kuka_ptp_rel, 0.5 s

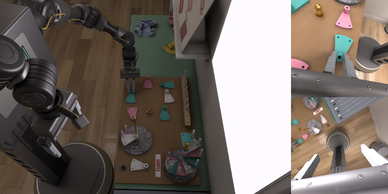R joints 155 14 -125 127 -40 41 -158, 369 -118 575, 0 0 -100, 0 -100 0, 110. L joints -6 54 -21 74 -54 15 1, 326 429 34, 24 -63 -74, -94 -35 0, 18. Torso joints 920. Base. Camera 651 -323 1140, -17 54 -82, 96 29 -1

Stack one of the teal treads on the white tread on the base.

R: PTP_REL {A1 -0.03, A2 0.03, A3 -0.08, A4 -0.06, A5 -0.02, A6 0.01, A7 -0.12}
L: PTP_REL {A1 2.48, A2 5.89, A3 -0.37, A4 13.78, A5 -7.48, A6 -2.01, A7 3.58}
L: GRIP(0.4)
